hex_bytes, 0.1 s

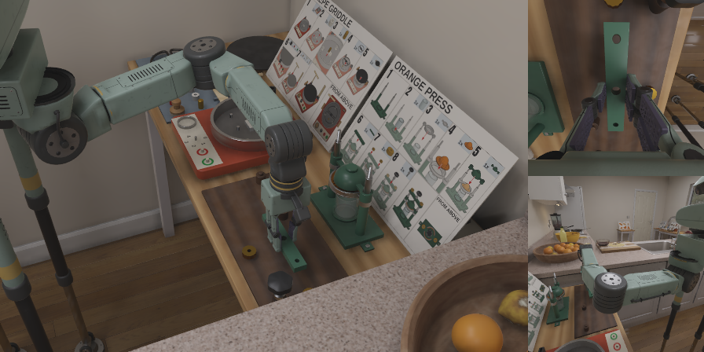R 50 875 824, 0 100 0, -92 0 -39, 28. Base. Camera 947, 1 65 76, 100 -1 0

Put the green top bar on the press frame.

7B975C70A800800800DA7800800800
